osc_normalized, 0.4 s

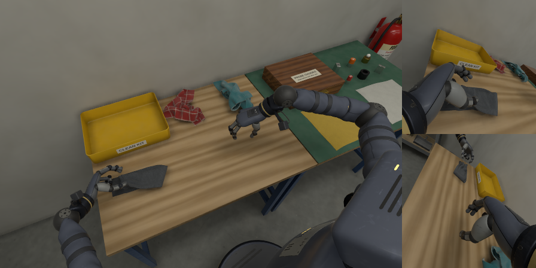R 501 -156 153, 2 2 -100, 55 83 3, 51, tips 15 14 125, 23 79 126, 6 80 125, -10 40 66, -21 39 60. L 649 313 82, -9 -89 -45, -99 11 -2, 49, tips 15 -15 125, 24 -79 126, 7 -79 125, -10 -41 66, -21 -39 60. Base. Camera 159 264 875, 49 -32 -81, -56 -83 -1

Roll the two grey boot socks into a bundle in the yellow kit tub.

[0.000, 0.000, 0.000, 0.000, 0.000, 0.000, -0.06, 0.000, 0.000, 0.000, 0.000, 0.000, 0.000, 0.000, 0.000, 0.000, 0.000, 0.000, 0.000, 0.000, 0.000, 0.000, -0.084, 0.050, 0.064, 0.441, -0.070, -0.032, -0.04, 0.000, 0.000, 0.000, 0.000, 0.000, 0.000, 0.000, 0.000, 0.000, 0.000, 0.000, 0.000, 0.000, 0.000, 0.000, 0.000, 0.000, 0.000]
